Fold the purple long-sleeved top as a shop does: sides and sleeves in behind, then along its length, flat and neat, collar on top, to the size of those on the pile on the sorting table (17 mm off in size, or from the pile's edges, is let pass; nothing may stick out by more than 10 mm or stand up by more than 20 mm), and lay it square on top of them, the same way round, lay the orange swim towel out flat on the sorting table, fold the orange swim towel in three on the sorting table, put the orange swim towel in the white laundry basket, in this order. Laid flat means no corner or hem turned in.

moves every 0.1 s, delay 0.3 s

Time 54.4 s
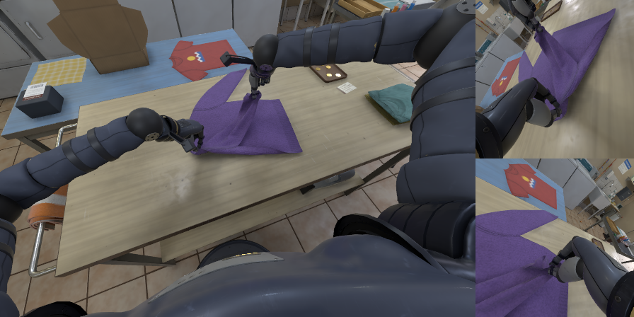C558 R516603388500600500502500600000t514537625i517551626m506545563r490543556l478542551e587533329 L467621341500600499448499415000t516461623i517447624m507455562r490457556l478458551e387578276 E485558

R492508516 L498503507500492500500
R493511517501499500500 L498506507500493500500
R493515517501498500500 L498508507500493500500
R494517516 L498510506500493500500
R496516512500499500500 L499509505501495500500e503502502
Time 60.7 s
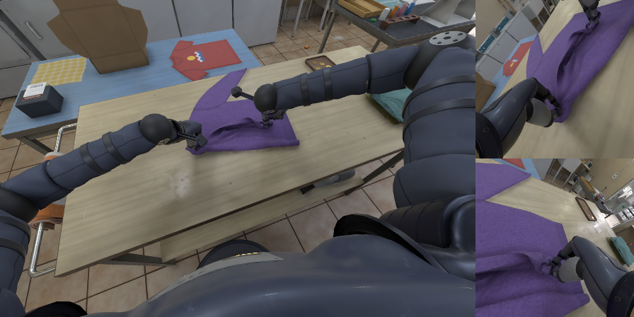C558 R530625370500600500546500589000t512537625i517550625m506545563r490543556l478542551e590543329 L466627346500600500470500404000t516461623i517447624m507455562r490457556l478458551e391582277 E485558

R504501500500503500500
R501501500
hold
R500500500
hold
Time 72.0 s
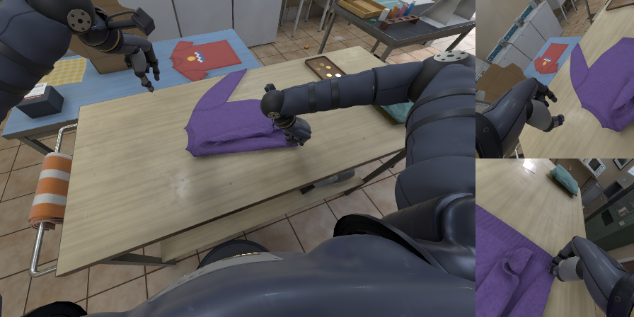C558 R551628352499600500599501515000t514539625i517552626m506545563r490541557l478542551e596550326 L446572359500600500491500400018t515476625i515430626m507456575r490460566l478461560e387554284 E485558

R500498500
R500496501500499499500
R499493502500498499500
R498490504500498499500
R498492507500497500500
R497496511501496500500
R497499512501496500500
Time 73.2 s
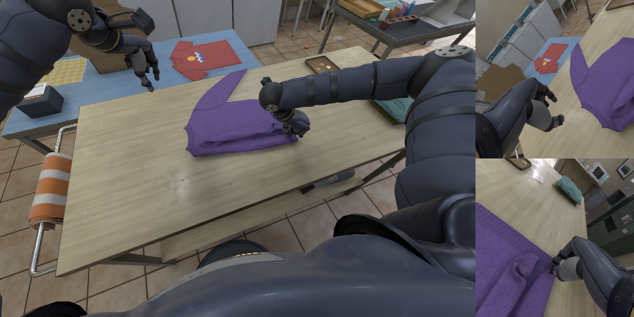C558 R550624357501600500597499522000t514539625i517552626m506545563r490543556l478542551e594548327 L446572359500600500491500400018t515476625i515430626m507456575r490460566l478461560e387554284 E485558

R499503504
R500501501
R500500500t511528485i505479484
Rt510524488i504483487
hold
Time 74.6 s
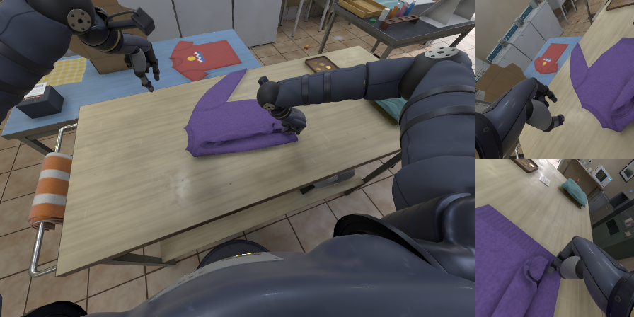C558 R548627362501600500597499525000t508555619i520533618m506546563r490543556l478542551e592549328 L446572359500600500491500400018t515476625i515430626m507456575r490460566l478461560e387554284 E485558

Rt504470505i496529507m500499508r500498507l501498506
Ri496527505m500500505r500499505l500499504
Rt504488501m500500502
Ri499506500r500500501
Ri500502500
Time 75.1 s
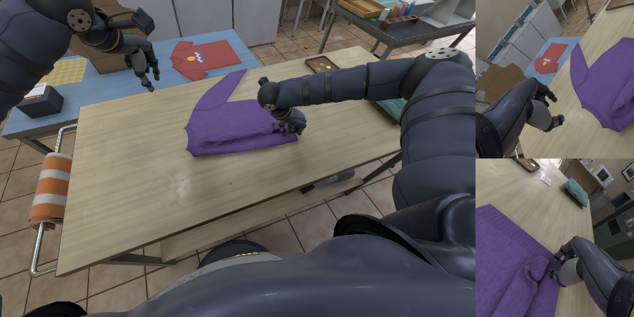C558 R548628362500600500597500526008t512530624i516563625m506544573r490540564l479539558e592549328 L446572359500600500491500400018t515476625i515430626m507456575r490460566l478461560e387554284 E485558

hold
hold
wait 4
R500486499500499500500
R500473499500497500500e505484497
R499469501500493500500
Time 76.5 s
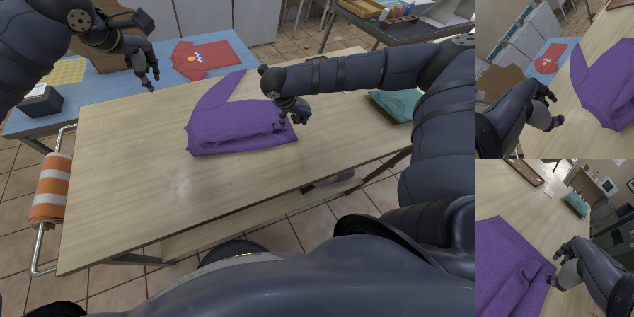C558 R548615363500600500592500539019t515523624i515571625m506543574r490540566l479539560e595543327 L446572359500600500491500400018t515476625i515430626m507456575r490460566l478461560e387554284 E485558

R475486528500482500500e486490506
R473487530500481500500e483491507
R471489531500481500500e480493508
R470490531501482500500
R470491531501482501500
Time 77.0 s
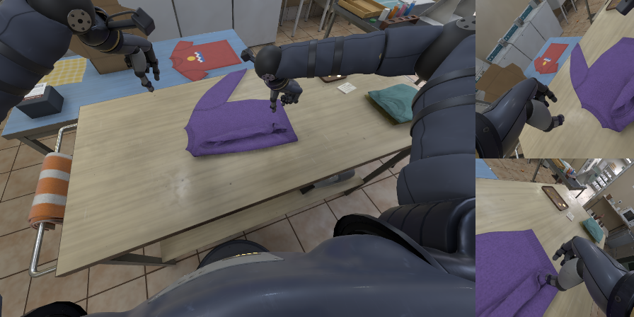C558 R537606375500600500574500567019t515523624i515571625m506543574r490540566l479539560e591538328 L446572359500600500491500400018t515476625i515430626m507456575r490460566l478461560e387554284 E485558

R470493530501481501500
R472494528501481500500
R473495526501482500500
R472495525500482501500e483499504
R471495524500481501500
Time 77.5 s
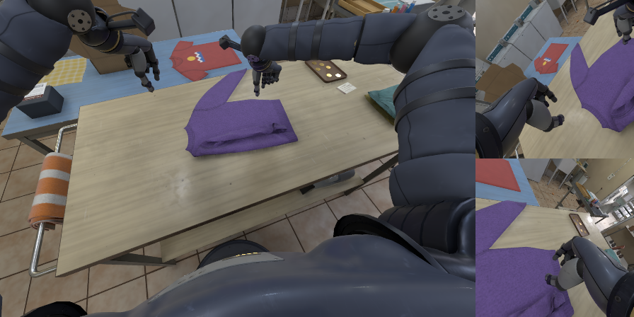C558 R521601392500600500547500588019t515523624i515571625m506543574r490540566l479539560e581536332 L446572359500600500491500400018t515476625i515430626m507456575r490460566l478461560e387554284 E485558

R471495524501481500500
R470497524501482500500
R469497525500482501500
R468498525500481501500
R467498525501481501500
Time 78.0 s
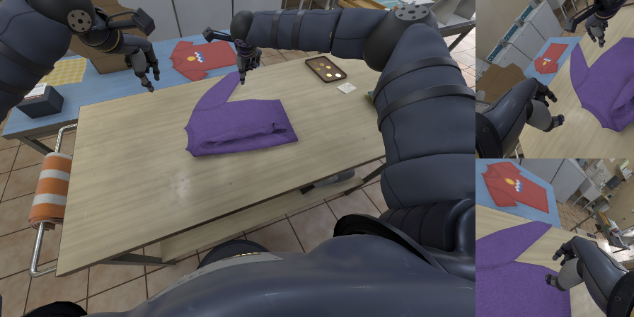C558 R506598405501600500515500599019t515523624i515571625m506543574r490540566l479539560e570537335 L446572359500600500491500400018t515476625i515430626m507456575r490460566l478461560e387554284 E485558

R467499524501482501500
R473500519500486501500
R481501513500491500500
R491501507501495500500
hold
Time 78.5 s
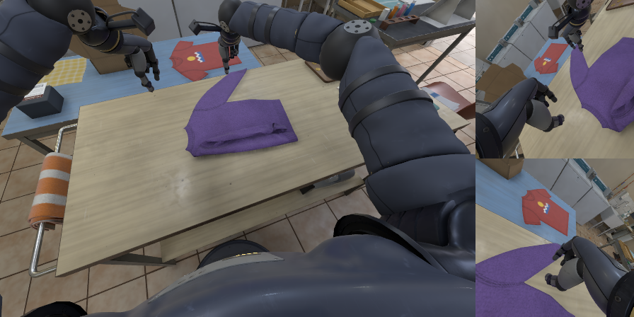C558 R491597417500600500484500599019t515523624i515571625m506543574r490540566l479539560e553543337 L446572359500600500491500400018t515476625i515430626m507456575r490460566l478461560e387554284 E485558

hold
hold
hold
R500504500e499501500 L500504500e501504501
R500511500e499509500 L500511500e501511501
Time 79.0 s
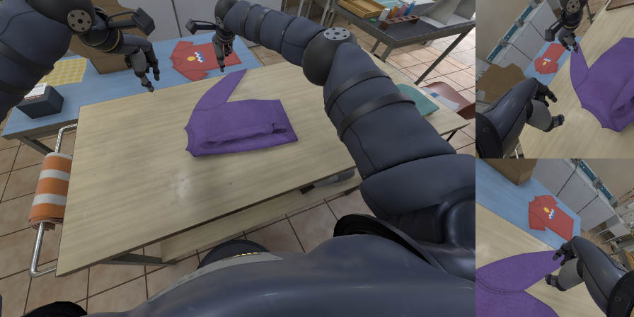C558 R486597421500600500475500597019t515523624i515571625m506543574r490540566l479539560e545545336 L445572359500600500491500400018t515476625i515430626m507456575r490460566l478461560e387554284 E485558

R500519500e499518500 L500519500e500519500
R500525500e500524500 L500525500e500523500
R500529500e500527500 L500530500e500527499
R500525500e500524500 L500525500e500524500
R500522500e500521500 L500521500e500521500
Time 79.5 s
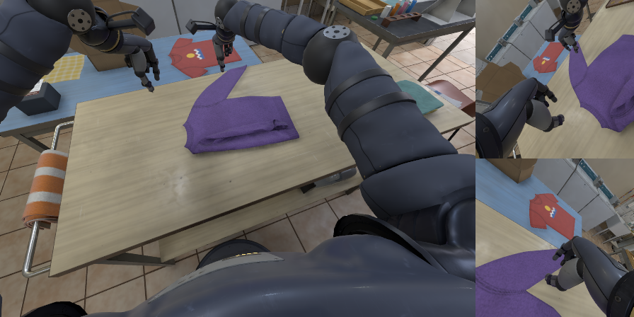C558 R486597421500600500475500597019t515523624i515571625m506543574r490540566l479539560e545543336 L446572359500600500491500400018t515476625i515430626m507456575r490460566l478461560e387552284 E485558

R500519499e500520500 L500519499e500519501
R500520499e500521500 L500521499e500521500
R500521500e500522500 L500521500e501522501
R500517500e499520500 L500517500e501520501
R500510500e499513500 L500510500e501512501
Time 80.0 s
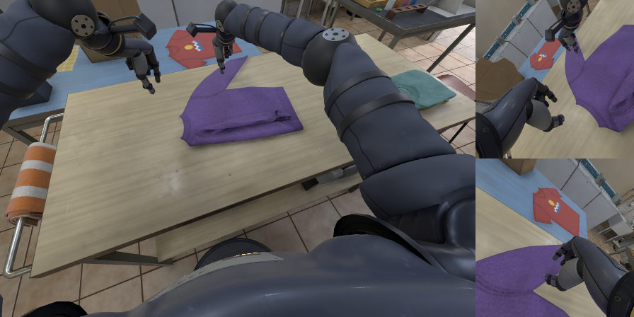C558 R486599421500600500475500597019t515523624i515571625m506543574r490540566l479539560e545544336 L446574359500600500491500400018t515476625i515430626m507456575r490460566l478461560e387553284 E485558

Le501505501
hold
hold
hold
hold
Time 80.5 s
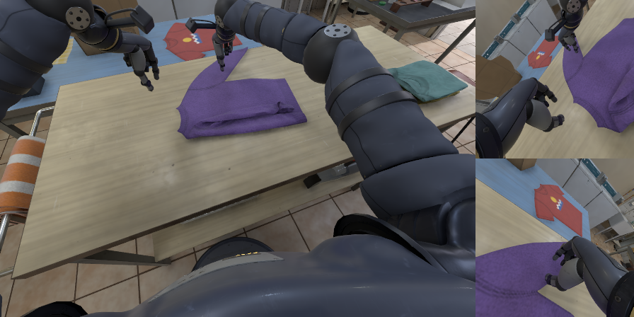C558 R486597421500600501475500597019t515523624i515571625m506543574r490540566l479539560e545544336 L445572359500600500491500400018t515476625i515430626m507456575r490460566l478461560e387554284 E485558

R497506500
R494512500
R492515500
R493513500499500500500
R496509500
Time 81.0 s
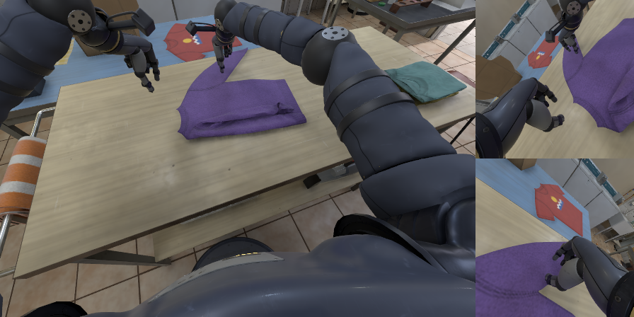C558 R485599421500600500475500597019t515523624i515571625m506543574r490540566l479539560e544545336 L445572359500600500491500400018t515476625i515430626m507456575r490460566l478461560e387554284 E485558

hold
hold
hold
hold
R500501500
hold
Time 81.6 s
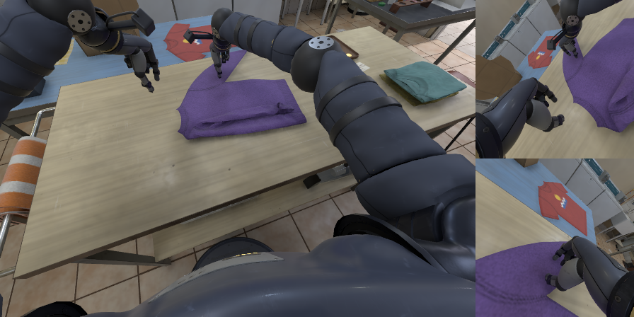C558 R482604421500600499475501597019t515523624i515571625m506543574r490540566l479539560e540548336 L445572359500600500491500400018t515476625i515430626m507456575r490460566l478461560e387554284 E485558

R500502499
hold
R501502500
R501502500
hold
R500502500
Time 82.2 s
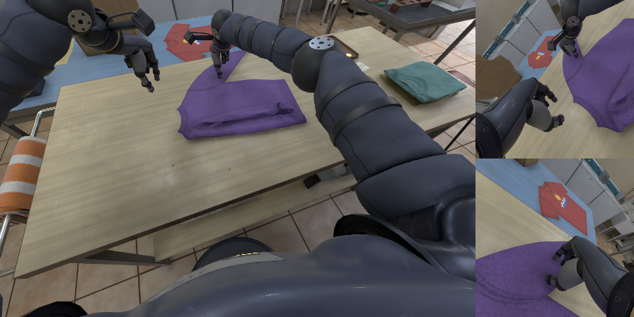C558 R482604421500600500475500597019t515523624i515571625m506543574r490540566l479539560e540549336 L445572359500600500491500400018t515476625i515430626m507456575r490460566l478461560e387554284 E485558

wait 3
Rt500505500i500496500
R500503500
Rt500505500i500495500
Rt500505500i500495500
Rt500505500i500495500
Rt500505500i500495500
Rt500506500i500495500
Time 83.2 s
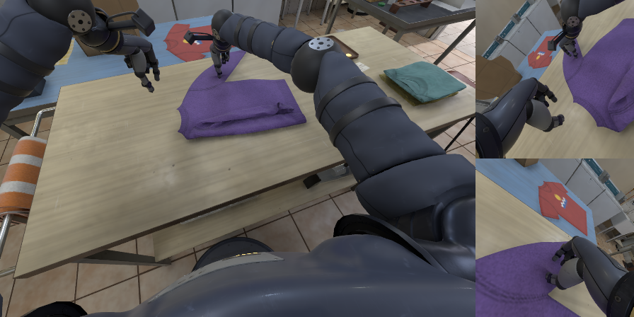C558 R482604421500600500475500597014t515526625i515568625m506543574r490540566l479539560e540549336 L445572359500600501491501400018t515476625i515430626m507456575r490460566l478461560e387554284 E485558

Rt500506500i500494500
Rt500507500i500494500
Rt501507499i501494500
Rt501508499i501494500
Rt500508499i501493499
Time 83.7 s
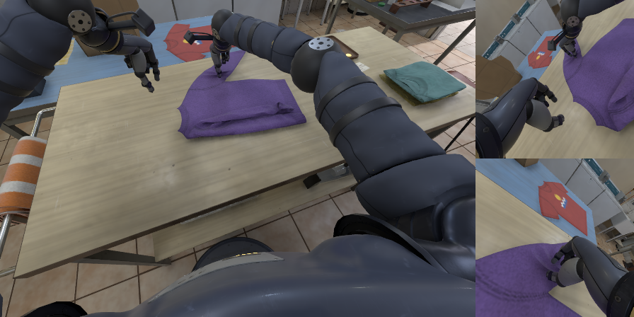C558 R482604421500600499475501597006t515531625i515561626m506543574r490540566l479539560e540549336 L445572359500600501491501400018t515476625i515430626m507456575r490460566l478461560e387554284 E485558

Ri501493499
Rt500506500i501494499
Rt500501499i501494498
Rt501506498
Rt501512496i502489496m500500498r500500498l500500498
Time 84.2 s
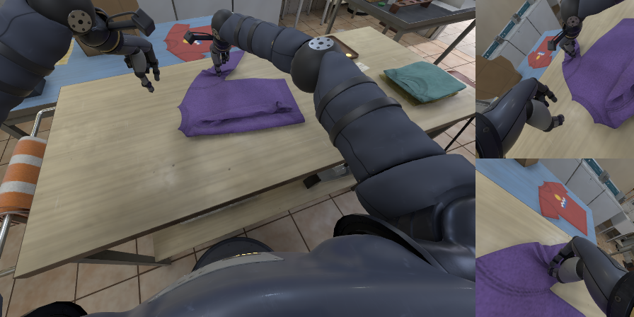C558 R482604421500600499475501597000t515538625i516553626m506543574r490540566l479539560e540549336 L445572359500600501491501400018t515476625i515430626m507456575r490460566l478461560e387554284 E485558

Rt502518494i503484494m500500497r500500497l501500497
Rt502519494i503483494m500500497
Rm500500497r500500497l501501497
Rm500500497r500500497
Rt503513496m500500497l501500498
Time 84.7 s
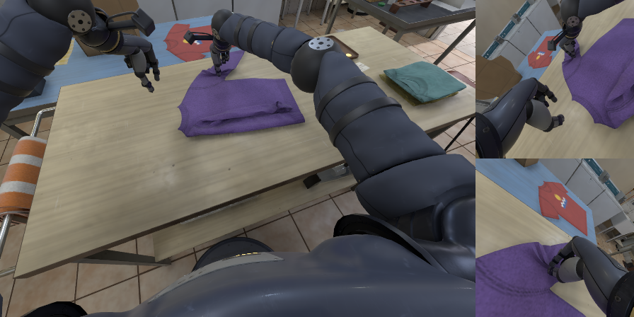C558 R482604421500600500475501597000t515538625i518552626m506543572r490540564l479539558e540549336 L445572359500600501491501400018t515476625i515430626m507456575r490460566l478461560e387554284 E485558

Rm500500497r500500497l500500498
Rm500500497l500500498
Rm500500497r500501497l500500498
Rt504512496m500500497l500501498
hold
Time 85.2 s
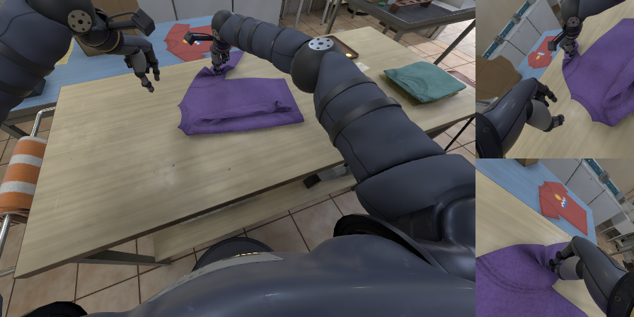C558 R482604421500600499475501597000t512547623i523542623m506543568r490540560l479540555e540549336 L445572359500600500491500400018t515476625i515430626m507456575r490460566l478461560e387554284 E485558

R501503501m500501498r500501499
Ri496493496l500501499
Rr499501499
Rr499501499
Ri497491496
Rr500501499
R501498499
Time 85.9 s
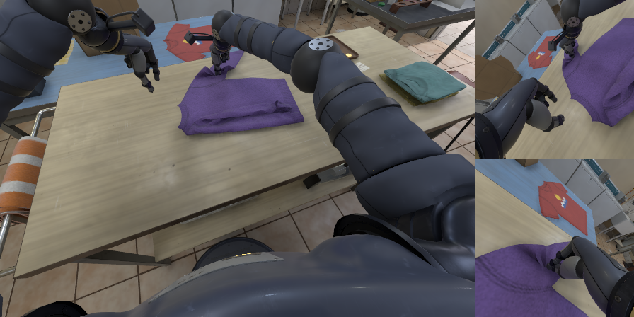C558 R482604421500600500475500597000t511548623i521543623m506545563r490542556l478542551e540549336 L446572359500600501491501400018t515476625i515430626m507456575r490460566l478461560e387554284 E485558

R503494497i500490495
R505489493501500500500
R506485488
R506483485
R507486482
R507489480
R508492478t507495502i498508503r500500501
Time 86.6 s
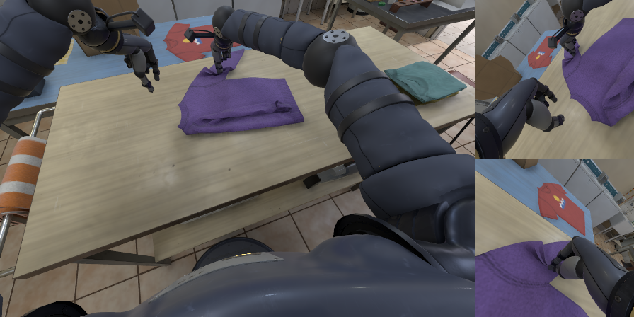C558 R484600418500600501475500597000t508548623i519543623m506545563r490543556l478542551e547545337 L445572359500600500491500400018t515476625i515430626m507456575r490460566l478461560e387554284 E485558

R508493477m500499504r500499504l501499503e523488498
R508496477m500499507r500498507l501498505e522489497
R507498477t508504499i500498499m500499507l501498505
R508502477t507500500i500503501m500500503r500499503
R509505478m500500501l500500501
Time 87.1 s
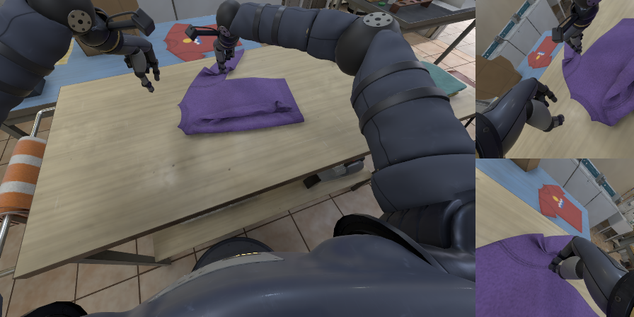C558 R488595407500600501475499597000t508546623i518545624m506545564r490542557l478541552e560539336 L445572359500600500491500400018t515476625i515430626m507456575r490460566l478461560e387554284 E485558

R509507479i501503501
R508509480t506500500i501502501m500500499r500501499l500501499
R507512481
R506513485r500500498e509501498
R504512489t504496501i500506502r500500499
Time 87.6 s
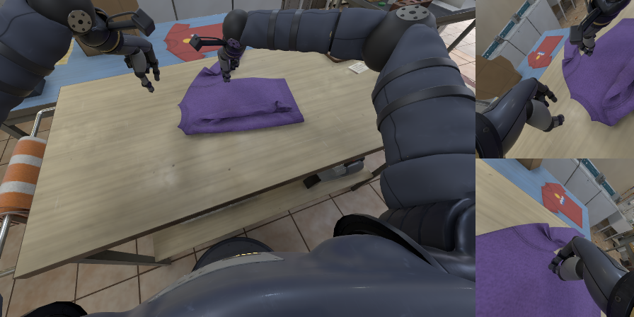C558 R492596397500600501475499597000t508546622i518545623m506544570r490541563l479539557e570537335 L445572359500600500491500400018t515476625i515430626m507456575r490460566l478461560e387554284 E485558

R502507494t504495502i500507503m500500502r500499501l500499501
R501504497t504497501i500506502m500500503r500499503l500499502
Rt504500500i501503501m500500501r500500501l501500501
Rt504497501i501506502m500500501r500500501l501500501
Ri501506502m500500501r500500501
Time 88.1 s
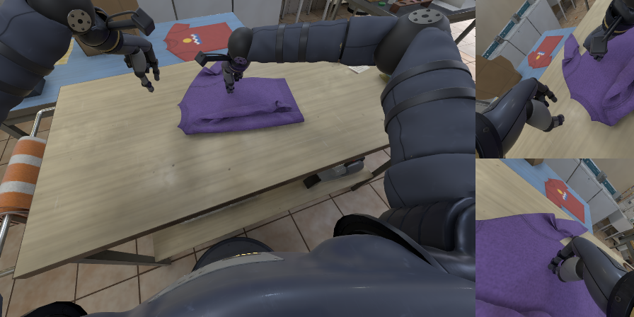C558 R495602389500600500475500597000t508546622i519545624m506544569r490541561l478540556e575538334 L445572359500600500491500400018t515476625i515430626m507456575r490460566l478461560e387554284 E485558

Rt503497501l500500501
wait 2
Rt503498501i501505502
hold
R499498503m500500499
R493491514t502490502i500509503m501500500
R488483525t502479502i500520503m500500501r500500501l500500501
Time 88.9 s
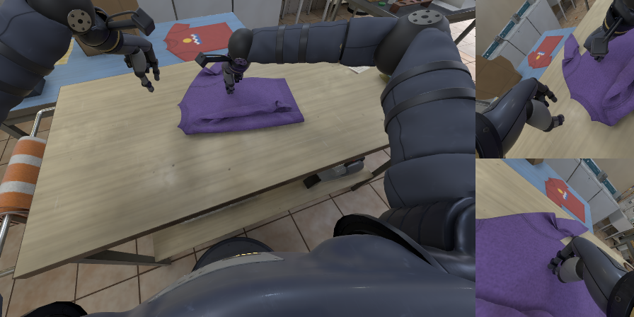C558 R495602388500600500475500597000t509546622i520546624m506544572r490540564l479539558e575538334 L446572359500600500491500400018t515476625i515430626m507456575r490460566l478461560e387554284 E485558

R485480530t501474501i499525502m500500503r500500502
R486481527t501480500i498522500l500500501
R492489516i498515499m500500501
Rt502497500i498505498
Ri498500498
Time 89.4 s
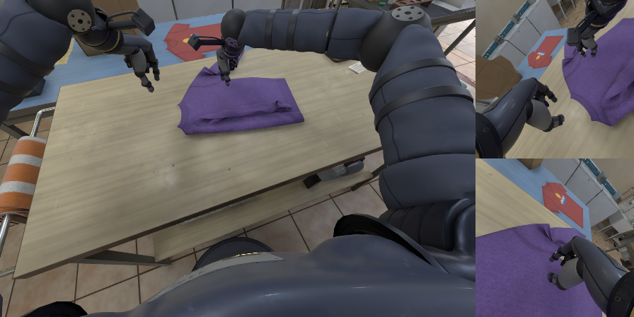C558 R490595399500600500475500597017t511523624i520568629m506544574r490540565l479539559e568537335 L446572359500600500491500400018t515476625i515430626m507456575r490460566l478461560e387554284 E485558

Ri498498499
R500500500
Rt501497501i499505501m500500505 L500500500
Rt501487502i502515501m499503523
Rt502477501i505521500m498525543
Rt501476499i506520498m500557543
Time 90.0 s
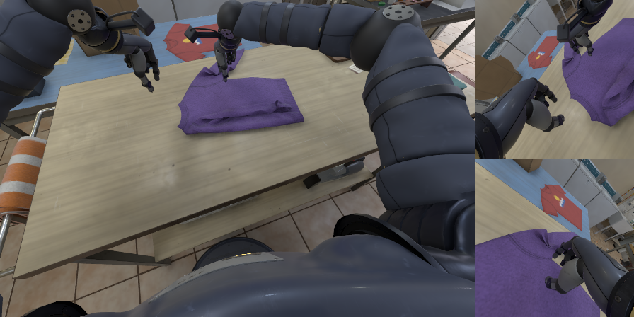C558 R489593401500600500475500597027t513517624i517576626m506544574r490540566l478539559e564537336 L446572359500600500491500400018t515476625i515430626m507456575r490460566l478461560e387554284 E485558

Rt501483497i505515497m501558526
Ri503509498m502534507
Rt500497499m501514500
R500499500
hold
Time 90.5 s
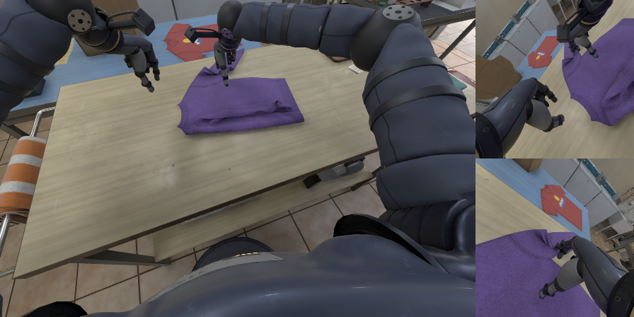C558 R489593401500600500475500597082t515493624i522599626m505581624r490540566l478539559e564537336 L446572359500600500491500400018t515476625i515430626m507456575r490460566l478461560e387554284 E485558

R499500501t500509502i500495501m500496500
R498500505t500517502i500488501m500489500
R496500510e490499501
R493501515t500511500i500494499m500489500
R491501519500499500500t500508500i500493499m500489500
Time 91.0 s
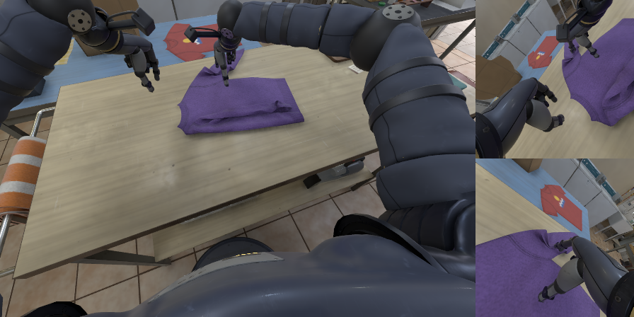C558 R489593402500600500475500597096t515489623i524603625m506605626r490540566l478539559e564537336 L446572359500600500491500400018t515476625i515430626m507456575r490460566l478461560e387554284 E485558

R491501521t500510499i500490499m500489499
R491500523t500510500i500490500m500488500
R490500522t500510500i500488500m500488500
R490500521t500501500i500498500m500498500
R492501516t500506499i500496500m500497499r500500498l500500499
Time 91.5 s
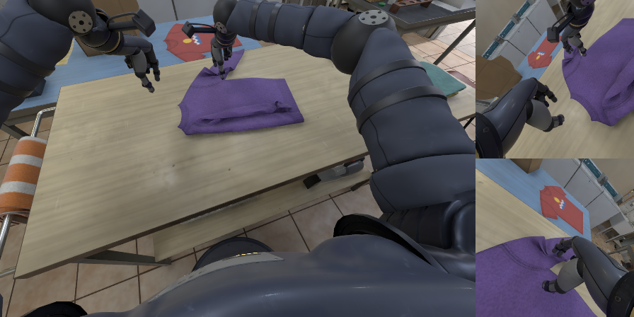C558 R485594410500600500474501597061t515510625i524586625m506586626r490540566l478539559e555540337 L446573359500600500491500400018t515476625i515430626m507456575r490460566l478461560e387554284 E485558

R495501511t500498500i500499500m500499500r499500500l501500500
R498500506t500504499i500496499m500495499r500500499
Rt500501500i500497500m500498500r500500501l500500501
Rt500504500i500498500
Rt501508499i500496500m500497500r500500498l500500498
